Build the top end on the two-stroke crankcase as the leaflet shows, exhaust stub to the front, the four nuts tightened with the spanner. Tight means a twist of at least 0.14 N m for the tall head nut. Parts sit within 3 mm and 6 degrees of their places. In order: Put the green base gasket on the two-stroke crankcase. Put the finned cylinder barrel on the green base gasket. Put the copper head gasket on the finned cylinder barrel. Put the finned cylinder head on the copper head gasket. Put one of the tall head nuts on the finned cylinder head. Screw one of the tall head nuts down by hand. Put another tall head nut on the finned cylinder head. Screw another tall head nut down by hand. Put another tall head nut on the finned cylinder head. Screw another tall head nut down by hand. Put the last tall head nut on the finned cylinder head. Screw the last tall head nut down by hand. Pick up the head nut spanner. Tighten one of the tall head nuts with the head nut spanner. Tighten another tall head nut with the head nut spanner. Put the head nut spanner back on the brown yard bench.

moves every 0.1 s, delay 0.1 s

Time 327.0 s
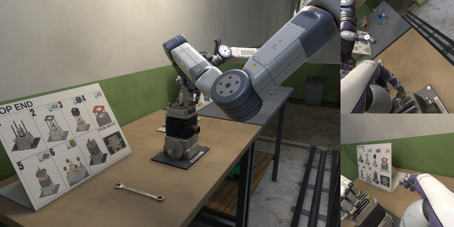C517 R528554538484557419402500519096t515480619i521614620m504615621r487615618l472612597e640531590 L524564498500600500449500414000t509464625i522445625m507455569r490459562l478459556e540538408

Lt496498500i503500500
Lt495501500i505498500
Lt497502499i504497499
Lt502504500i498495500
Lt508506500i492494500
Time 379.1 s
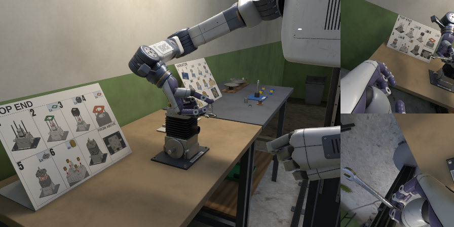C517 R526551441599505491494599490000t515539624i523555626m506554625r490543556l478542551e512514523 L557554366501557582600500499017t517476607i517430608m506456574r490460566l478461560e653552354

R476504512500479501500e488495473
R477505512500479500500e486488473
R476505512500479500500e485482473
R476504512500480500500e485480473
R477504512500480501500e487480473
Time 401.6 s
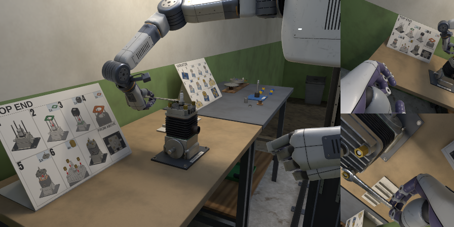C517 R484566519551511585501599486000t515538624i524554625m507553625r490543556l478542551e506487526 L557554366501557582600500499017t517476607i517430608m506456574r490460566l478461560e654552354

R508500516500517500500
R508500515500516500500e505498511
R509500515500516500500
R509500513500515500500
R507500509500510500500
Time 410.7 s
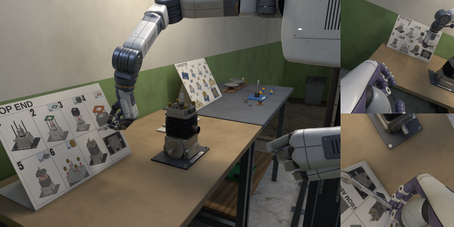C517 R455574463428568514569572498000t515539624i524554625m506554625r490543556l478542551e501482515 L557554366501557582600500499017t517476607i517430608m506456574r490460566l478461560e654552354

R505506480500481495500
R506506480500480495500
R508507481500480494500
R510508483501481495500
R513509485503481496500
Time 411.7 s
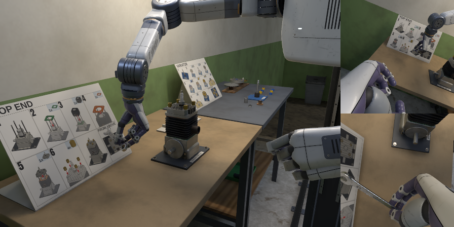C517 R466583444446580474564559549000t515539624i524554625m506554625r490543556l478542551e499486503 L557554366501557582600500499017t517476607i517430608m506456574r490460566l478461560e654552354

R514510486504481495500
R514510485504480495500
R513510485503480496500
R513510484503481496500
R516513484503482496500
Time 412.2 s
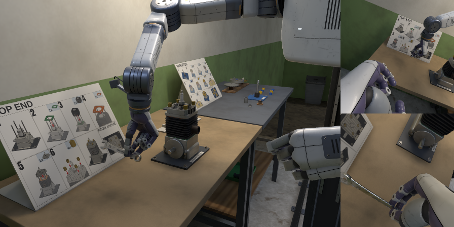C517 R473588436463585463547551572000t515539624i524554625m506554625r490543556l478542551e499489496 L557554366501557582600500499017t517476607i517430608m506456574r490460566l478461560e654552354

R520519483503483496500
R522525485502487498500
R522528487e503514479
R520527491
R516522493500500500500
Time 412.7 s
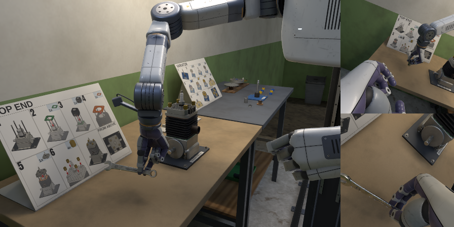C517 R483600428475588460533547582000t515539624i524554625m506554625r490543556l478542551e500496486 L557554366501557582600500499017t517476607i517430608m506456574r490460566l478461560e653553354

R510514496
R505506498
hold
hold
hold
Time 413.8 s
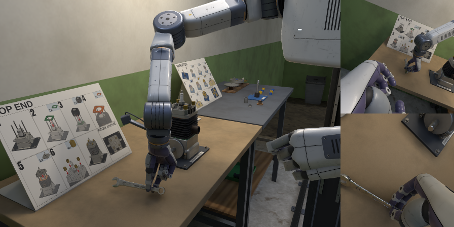C517 R487610426475588460533546582000t515539624i524554625m506554625r490543556l478542551e502503483 L557554366501557582600500499017t517476607i517430608m506456574r490460566l478461560e653552354

R500506500
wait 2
Rt501509497m500496498
hold
Rt501504499i499497499m500498499
Rt499500500i500501500m499500500
Rt500498500i500502500m500502500
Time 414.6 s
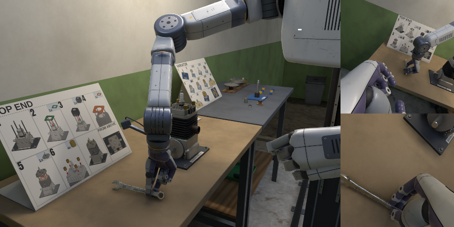C517 R487612426475588460533547582001t515538624i524554625m506554625r490543556l478542551e503504482 L557554366501557582600500499017t517476607i517430608m506456574r490460566l478461560e653552354

Rt500496500i500504500m500505500
Rt500490500i501512500m500511500r500499502l500499501
Rt500482500i500519499m500518500r500497503l501497503
Rt500485500i501517500m500517500r500498506l500499504
Ri500515500m500516501r500499504l500499503
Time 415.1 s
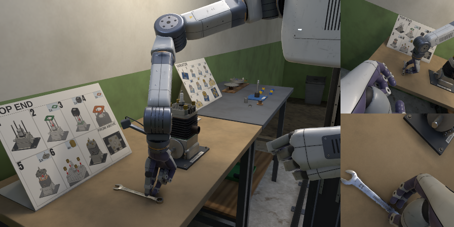C517 R487611426475588460533547582026t515525625i524566624m506565624r490541558l478540553e502504482 L558554366501557582600500499017t517476607i517430608m506456574r490460566l478461560e653552354

Ri500511501m500513501r500500503l501499506
Ri499511501m500512502r500500502
Rm501511502r500500502
Ri500510501m501511503r500500502
R503500505r500500502
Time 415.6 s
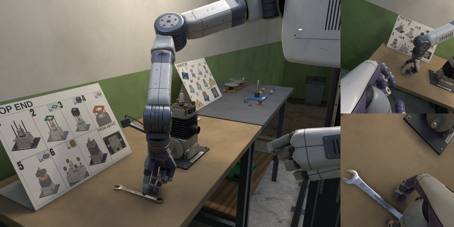C517 R486611426475588460533547582039t515519624i523573624m506573623r490540563l479539559e502503482 L558554366501557582600500499017t517476607i517430608m506456574r490460566l478461560e653552354

R505490509i501509502r500500502
R507476511m500508502r500500502
R507461509i501498501m500500501e492472519
R512453507i500493500m500493500e492465517
R519452506i500493499m500492499e494467516
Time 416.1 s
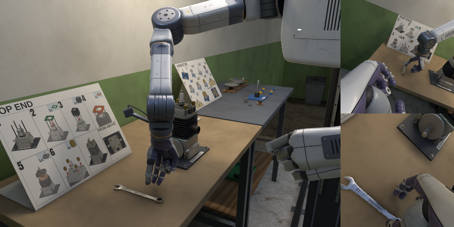C517 R489599430475588460533547582047t515519624i524580626m507582626r490540566l479539559e499493490 L557554366501557582600500499017t517476607i517430608m506456574r490460566l478461560e653552354

R524453505
R525455504m500497499
R524459504
R522464504
R518471503
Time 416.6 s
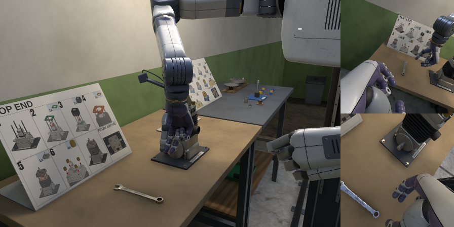C517 R501577432475588460533547582041t515519624i524575625m507574625r490540566l479539559e498480498 L557554366501557582600500499017t517476607i517430608m506456574r490460566l478461560e654552354

R514478502
R509486501
R504494500
hold
hold
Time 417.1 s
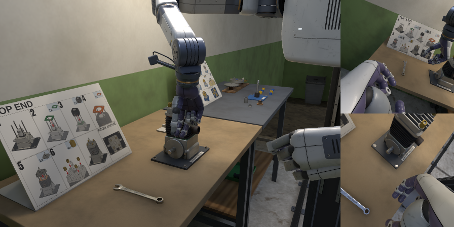C517 R506569433475588460533547582040t515519624i524575625m507574625r490540566l479539559e498477499 L558554366501557582600500499017t517476607i517430608m506456574r490460566l478461560e654552354

R500500500
hold
hold
hold
hold
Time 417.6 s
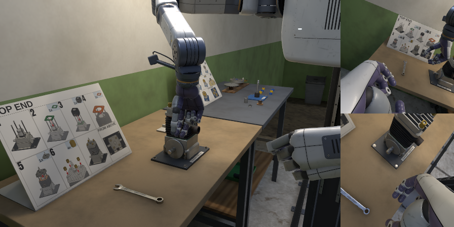C517 R506569433475588460533547582040t515519624i524575625m507574625r490540566l479539559e498477499 L558554366501557582600500499017t517476607i517430608m506456574r490460566l478461560e654552354

hold
hold
hold
hold
hold
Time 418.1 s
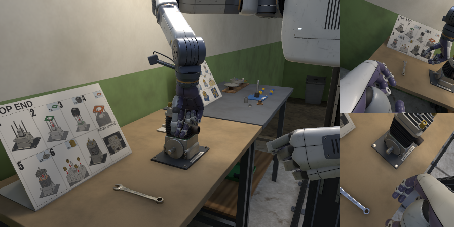C517 R506569433475588460533547582040t515519624i524575625m507574625r490540566l479539559e498477499 L557554366501557582600500499017t517476607i517430608m506456574r490460566l478461560e654552354

done
